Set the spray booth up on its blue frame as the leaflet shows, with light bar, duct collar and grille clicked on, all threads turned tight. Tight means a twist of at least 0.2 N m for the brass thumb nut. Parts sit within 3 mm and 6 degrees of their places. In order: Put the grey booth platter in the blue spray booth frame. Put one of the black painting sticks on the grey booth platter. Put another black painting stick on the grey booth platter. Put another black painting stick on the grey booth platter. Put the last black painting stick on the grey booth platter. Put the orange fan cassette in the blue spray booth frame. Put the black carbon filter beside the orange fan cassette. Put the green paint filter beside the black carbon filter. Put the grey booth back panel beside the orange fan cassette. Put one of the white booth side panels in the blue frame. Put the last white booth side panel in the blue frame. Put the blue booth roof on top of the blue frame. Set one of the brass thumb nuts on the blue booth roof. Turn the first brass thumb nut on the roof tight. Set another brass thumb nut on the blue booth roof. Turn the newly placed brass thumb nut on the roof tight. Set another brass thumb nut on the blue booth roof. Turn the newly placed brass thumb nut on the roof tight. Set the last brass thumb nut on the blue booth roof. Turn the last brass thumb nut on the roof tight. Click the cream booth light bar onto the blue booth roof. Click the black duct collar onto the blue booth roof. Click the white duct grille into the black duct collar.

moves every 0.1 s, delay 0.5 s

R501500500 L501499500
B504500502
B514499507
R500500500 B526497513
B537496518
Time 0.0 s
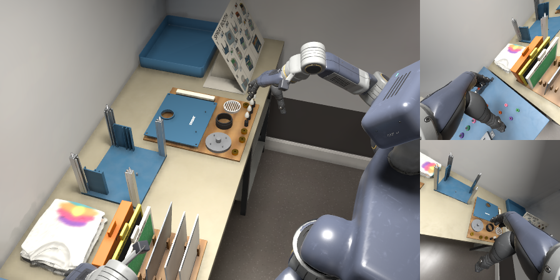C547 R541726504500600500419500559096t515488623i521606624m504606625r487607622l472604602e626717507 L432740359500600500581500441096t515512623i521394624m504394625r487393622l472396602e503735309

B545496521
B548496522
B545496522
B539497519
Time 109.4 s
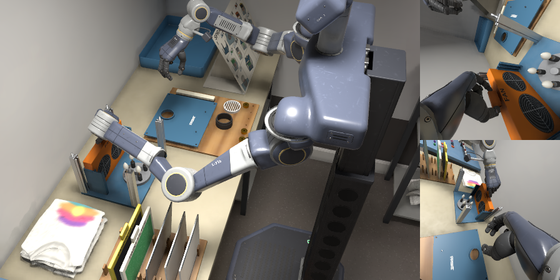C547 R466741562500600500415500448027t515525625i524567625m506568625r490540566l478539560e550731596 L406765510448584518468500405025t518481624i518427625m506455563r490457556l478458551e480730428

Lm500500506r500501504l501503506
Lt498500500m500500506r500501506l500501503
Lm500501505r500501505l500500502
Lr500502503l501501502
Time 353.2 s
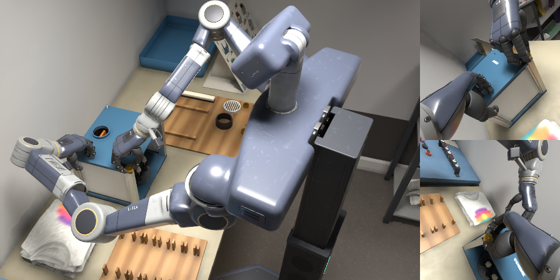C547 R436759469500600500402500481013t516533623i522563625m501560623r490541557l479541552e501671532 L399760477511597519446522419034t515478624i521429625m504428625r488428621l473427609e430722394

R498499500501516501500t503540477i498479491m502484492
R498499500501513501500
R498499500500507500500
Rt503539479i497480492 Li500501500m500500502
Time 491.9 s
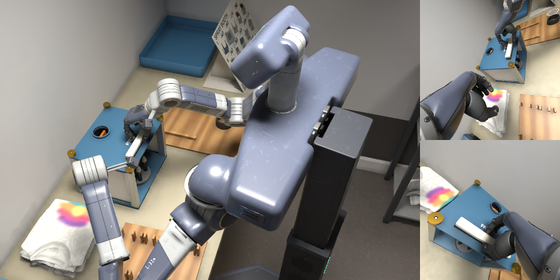C547 R439757500500600502405499531016t516529624i524560625m508560624r490543556l478542551e521751522 L423741434500600500537500407034t515478624i521429625m504429625r488428621l473427609e450725342

R502498499
R502499499
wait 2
Rt501517495i498492498m498492497
Rt500499500i500499500m500499500
Rt500498500i500501500m500501500
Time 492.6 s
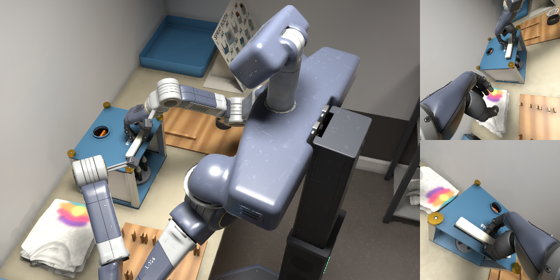C547 R439757500500600502405499531016t516529624i524560625m508560625r490543556l478542551e521751522 L423741434500600500537500407034t515478624i521429625m504429625r488428621l473427609e450725342

R502500500t500498500i500502500m501502500
Rt500497500i500503500m501503500
Rt500495500i500507500m500508500r500499502l500499501
Rt500496500i500507500m499508500r500498505l501498505
Rt500498500m498505500r500499504l500499504
Rr500497504l501498504
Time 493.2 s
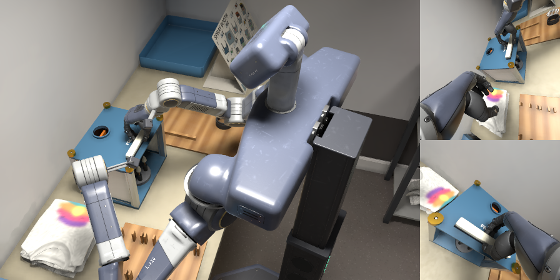C547 R439757500499600502405499531020t516527624i524562625m508562625r490543556l478542551e521751522 L423741434500600500537500407034t515478624i521429625m504429625r488428621l473427609e450725342

Rr500498504l500499504
Rt500501500i499500500l501499504
Rr500500502
Rr500500502
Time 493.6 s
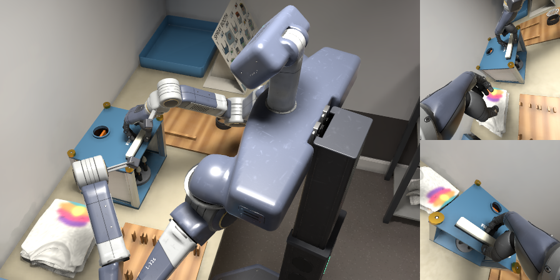C547 R440757500500600502405499531032t515523624i524569625m508570625r490542559l478540554e521751522 L423741433500600500537500407034t515478624i521429625m504429625r488428621l473427609e450725342

Rl500500501
hold
R501495500r500501501
R502488500
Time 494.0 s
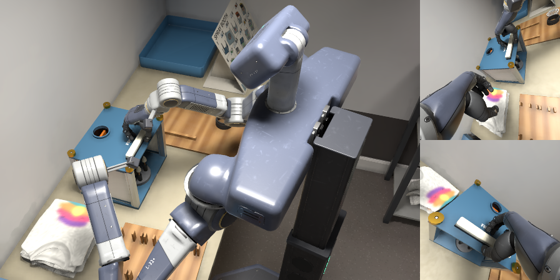C547 R440757500500600502405499531032t515523624i524570625m507571625r490540564l479539559e521751522 L423741433500600500537500407034t515478624i521429625m504429625r488428621l473427609e450725342

R502480500t500491500i500509500m500509500
R501473500t500482500i500517500m500517500
R504474502500499500500t500476500i500524500m500524500
R509482508500497500500
R517492515500494500500
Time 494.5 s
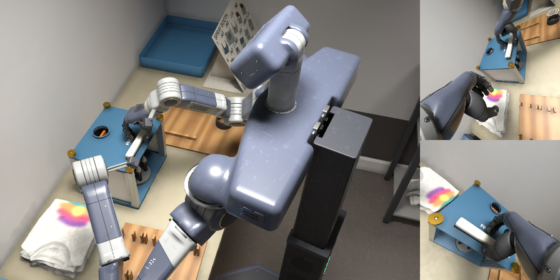C547 R440755500500600502405499531032t515523624i523570625m507571625r490540566l479539560e520750522 L423741433500600500537500407034t515478624i521429625m504429625r488428621l473427609e450725342

R525500523500491500500e528508511
R531505529499489500500e538512510
R535507533499487500500
R537507534500486500500
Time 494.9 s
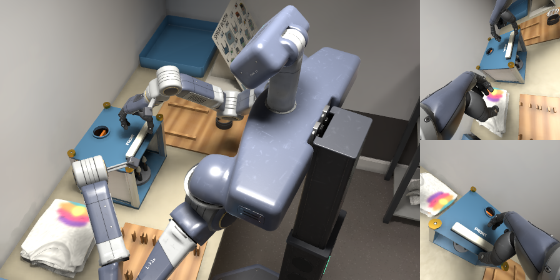C547 R441745501500600502404499529078t515501624i523594626m507594626r490541566l479539560e516745525 L423741433500600500537500407034t515478624i521429625m504429625r488428621l473427609e450725342

R538506535500486499500
R537507535500486499500
R537508535500486499500
R537509534500486499500
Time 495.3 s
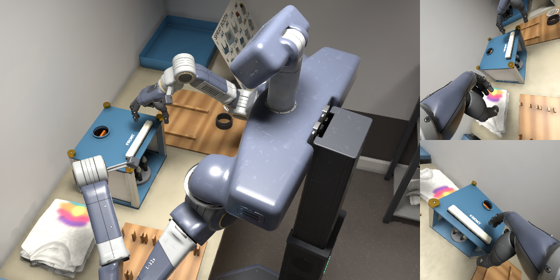C547 R454746513499600502401499513083t515498624i523596625m507596625r490541566l479539560e532750528 L423741434500600500537500407034t515478624i521429625m504429625r488428621l473427609e450725342

R537511534500486500500
R536514533500486500500
R535518532500485499500e520499500
R533521531500485499500e524495504
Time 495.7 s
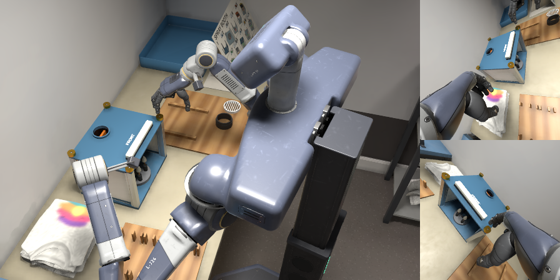C547 R470750529499600502400499492083t515498624i523596625m507596625r490541566l479539560e547755526 L423741434500600500537500407034t515478624i521429625m504429625r488428621l473427609e450725342

R532524530500485499500e525492506
R531527529500485499500e526490507
R530530528500486500500e521491505
R529532527500486500500
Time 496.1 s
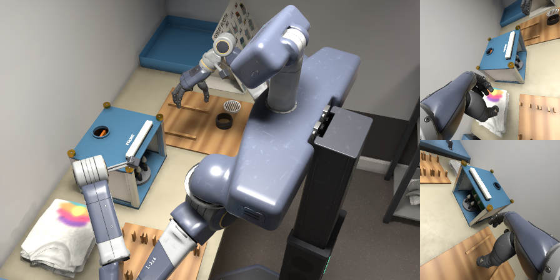C547 R486756543499600501405499470083t515498624i523596625m507596625r490541566l479539560e557757524 L423741434500600500537500407034t515478624i521429625m504429625r488428621l473427609e450725342

R528533526500486499500
R525531523501488499500
R521529518501490500500
R514528512500493500500
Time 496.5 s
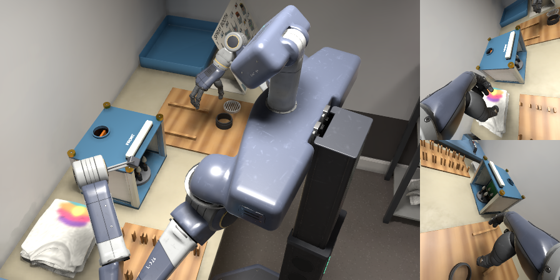C547 R500768556499600500414499450083t515498624i523596625m507596625r490541566l479539560e568753526 L423741434500600500537500407034t515478624i521429625m504429625r488428621l473427609e450725342

R507527505
R502523501501499500500
R500515499
R500509499
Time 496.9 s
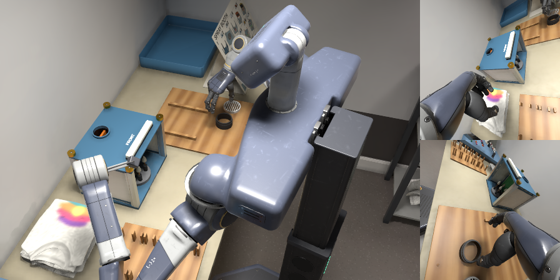C547 R511783567500600500425500434083t515498624i523596625m507596625r490541566l479539560e570751528 L423741434500600500537500407034t515478624i521429625m504429625r488428621l473427609e450725342

R501505499
R501503499
hold
hold
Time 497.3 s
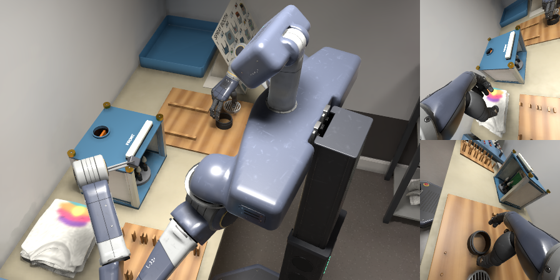C547 R512793568500600500427500432083t515498624i523596625m507596625r490541566l479539560e570752526 L423741434500600500537500407034t515478624i521429625m504429625r488428621l473427609e450725342

hold
hold
hold
hold
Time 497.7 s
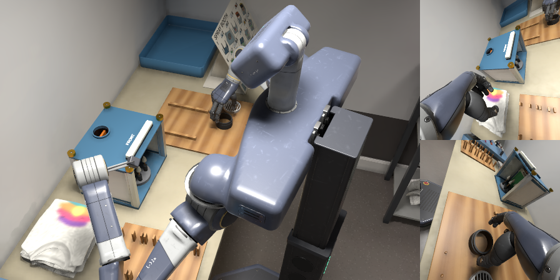C547 R512795568500600500427500432083t515498624i523596625m507596625r490541566l479539560e570753526 L423741434500600500537500407034t515478624i521429625m504429625r488428621l473427609e450725342

hold
R500499499
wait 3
R500505499
R500511500
R500514500e500499501
R500514500
R501512500
R501509499
R500505499
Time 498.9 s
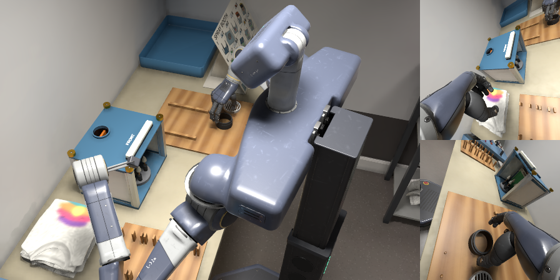C547 R512796568500600500427500432083t515498624i523596625m507596625r490541566l479539560e569753526 L423741434500600500537500407034t515478624i521429625m504429625r488428621l473427609e450725342

R500503499
hold
hold
hold
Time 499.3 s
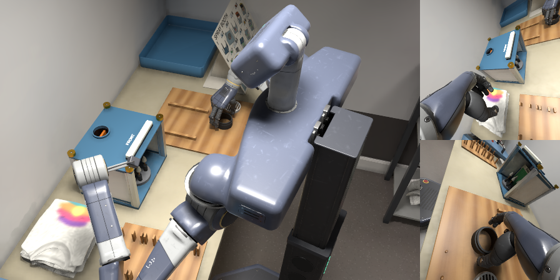C547 R512802568500600500427500432083t515498624i523596625m507596625r490541566l479539560e569753525 L423741434500600500537500407034t515478624i521429625m504429625r488428621l473427609e450725342

Rt500507500i500495500m500495500
hold
Rt500506500i500495500m500495500
Rt500506500i500495500m500495500
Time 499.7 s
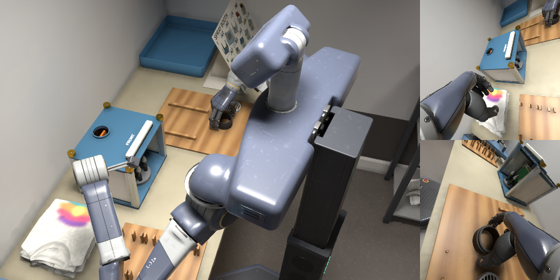C547 R512804568500600500427500432083t515498624i523596625m507596625r490541566l479539560e569753525 L423741434500600500537500407034t515478624i521429625m504429625r488428621l473427609e450725342

Rt500506500i500495500m500495500
Rt500506500i500495500m500495500
Rt500505500i500495500m500495500
Rt500502500i500499500m500499500
Rt500514500i500495500m499495499r500500499l500500499
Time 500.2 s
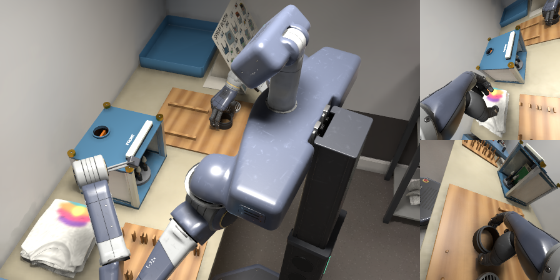C547 R512804568500600500427500432069t515505624i523590625m507590625r490541566l479539560e569753525 L423741434500600500537500407034t515478624i521429625m504429625r488428621l473427609e450725342

Rt501526497i499489500m499489498r500500497l501500497
Rt502534494i499484499m499484497
Rt502532494m500484497r500500497l501501497
Rt502532493i499482498m500483496r500500497l501501497
hold
Rm500483497r500500497l500500498
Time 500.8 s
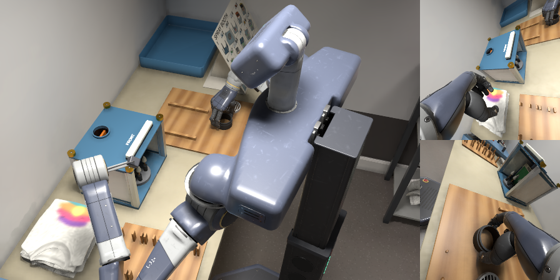C547 R512804568500600500427500432061t515510624i524586625m506586625r490541565l479539558e569753525 L423741434500600500537500407034t515478624i521429625m504429625r488428621l473427609e450725342

hold
Rt502533493r500501497l500500498
R501495499
R501488499
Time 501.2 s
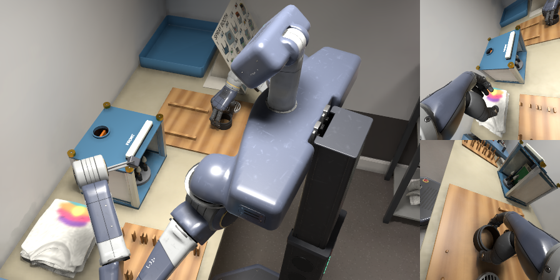C547 R512804568500600500427500432060t515511624i524585625m506586625r490540561l479540554e569753525 L423741434500600500537500407034t515478624i521429625m504429625r488428621l473427609e450725342

R499478499r499501498l500501499
R496470497
R489467493
R479468487r500501499l500501499
R471469482
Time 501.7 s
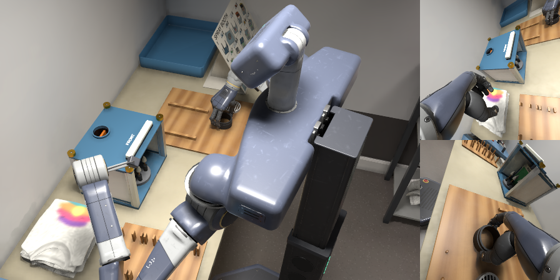C547 R512801568500600500427500432060t515511624i524585625m506586625r490541558l479540552e569753525 L423741434500600500537500407034t515478624i521429625m504429625r488428621l473427609e450725342

R466467480e488494511
R465466480
R465466479
R465466479
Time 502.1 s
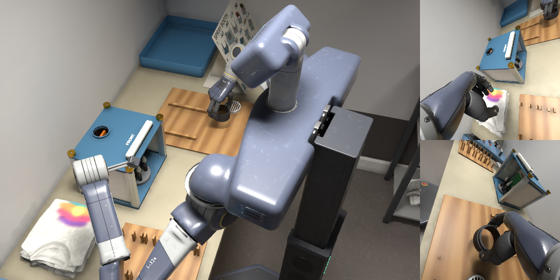C547 R506788565500600500427500432060t515511624i524585625m506586625r490542556l478541551e568752527 L423741434500600500537500407034t515478624i521429625m504429625r488428621l473427609e450725342

R465466479
R465467479
R464468478
R462470478e472482515
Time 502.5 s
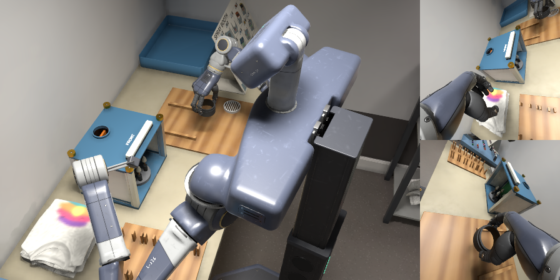C547 R491773557500600500427500432060t515511624i524585625m506586625r490543556l478542551e562749532 L423741434500600500537500407034t515478624i521429625m504429625r488428621l473427609e450725342

R461473477e470480513
R460476476
R459479476
R457483475
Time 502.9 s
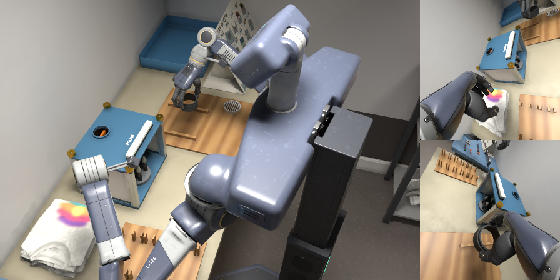C547 R474758548500600500427500432060t515511624i524585625m506586625r490543556l478542551e551744538 L423741434500600500537500407034t515478624i521429625m504429625r488428621l473427609e450725342

R456487474
R456490474
R456493474
R455496474e463482490
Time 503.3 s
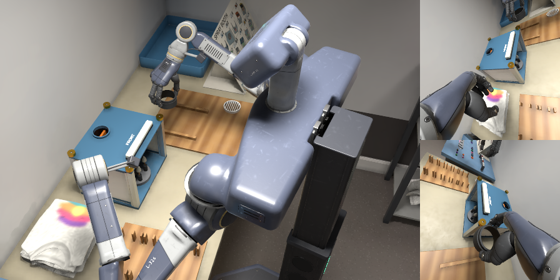C547 R456748537500600500427500432060t515511624i524585625m506586625r490543556l478542551e536735543 L423741434500600500537500407034t515478624i521429625m504429625r488428621l473427609e450725342

R455498474e463481487
R456498474e464482483
R458498475e464481480
R464501479e470484480
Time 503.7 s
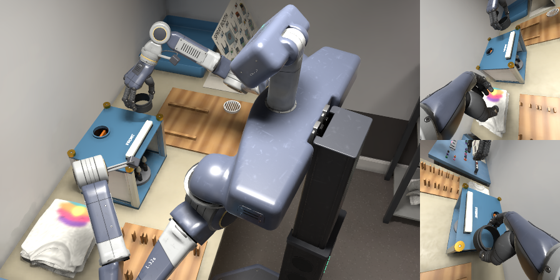C547 R435743526501600500427500432060t515511624i524585625m506586625r490543556l478542551e519728541 L423741434500600500537500407034t515478624i521429625m504429625r488428621l473427609e450725342

R474504485
R485511491
R494519497
R500522500
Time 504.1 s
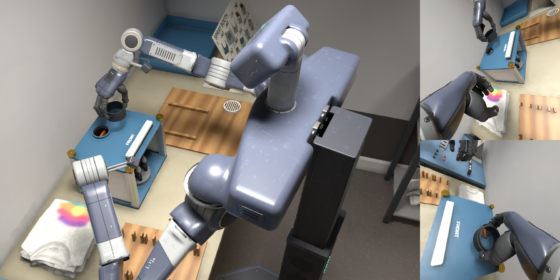C547 R415743515501600500427500432060t515511624i524585625m506586625r490543556l478542551e503719534 L423741434500600500537500407034t515478624i521429625m504429625r488428621l473427609e450725342

R502517501
R502511501
R502506500
R501503500
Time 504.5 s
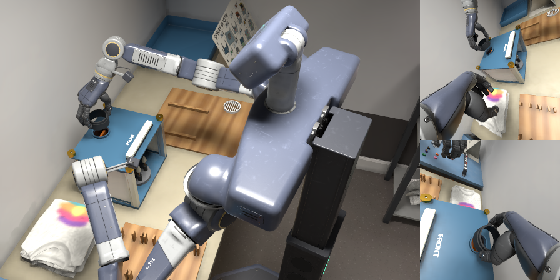C547 R406748510500600500427500432060t515511624i524585625m506586625r490543556l478542551e497718528 L423741433500600500537500407034t515478624i521429625m504429625r488428621l473427609e450725342

hold
hold
hold
hold
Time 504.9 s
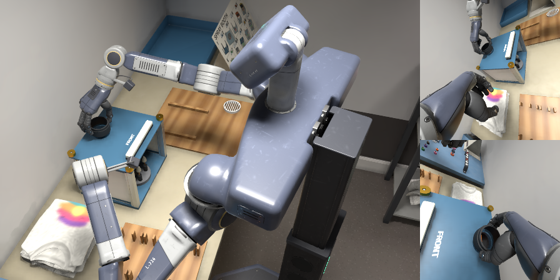C547 R406754510500600500427500432060t515511624i524585625m506586625r490543556l478542551e498721527 L423741433500600500537500407034t515478624i521429625m504429625r488428621l473427609e450725342

hold
R502499500
hold
hold
hold
Rt503533493i497483498m500484497
R503499501
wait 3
R501500500500500499500
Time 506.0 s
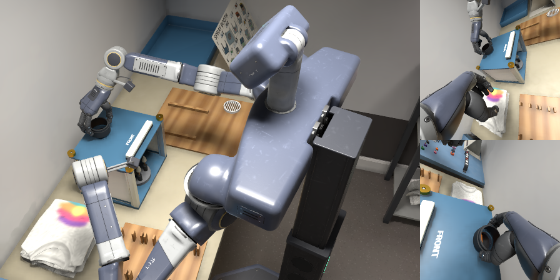C547 R406754510500600500427500432060t515511624i524585625m506586625r490543556l478542551e498721527 L423741433500600500537500407034t515478624i521429625m504429625r488428621l473427609e450725342

R500501502
R501501502500500499500
R501501502
R501501500
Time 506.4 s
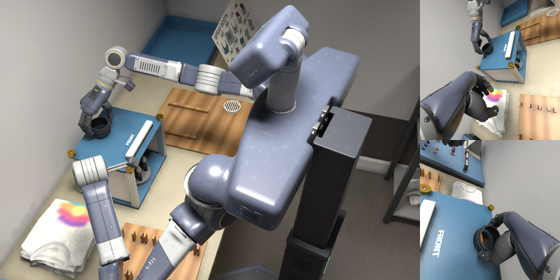C547 R407754510500600500427500432060t516511624i523586625m506586625r490543556l478542551e498722528 L423741433500600500537500407034t515478624i521429625m504429625r488428621l473427609e450725342

hold
R502500499
R503500500
R503501501
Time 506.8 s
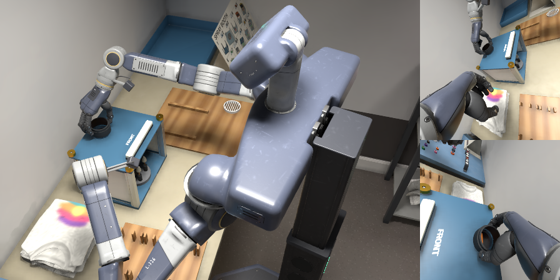C547 R406755511502600500426501432060t516511624i523586625m506586625r490543556l478542551e498721527 L423741433500600500537500407034t515478624i521429625m504429625r488428621l473427609e450725342

R502501502t501533493
hold
R500500501
R500500500
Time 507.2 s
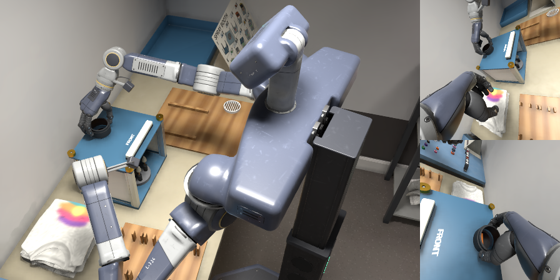C547 R407755511502600500427501432060t516511624i523586625m506586625r490543556l478542551e498721527 L423741433500600500537500407034t515478624i521429625m504429625r488428621l473427609e450725342

R501500498
R502500498
R503500499
R503500501
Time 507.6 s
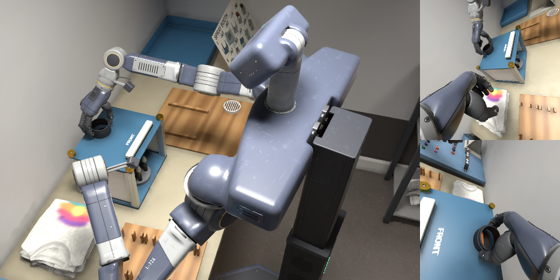C547 R406756511502600500427501432060t515511624i523586625m506586625r490543556l478542551e498721527 L423741433500600500537500407034t515478624i521429625m504429625r488428621l473427609e450725342

R503500502
R502500501
hold
R501500500
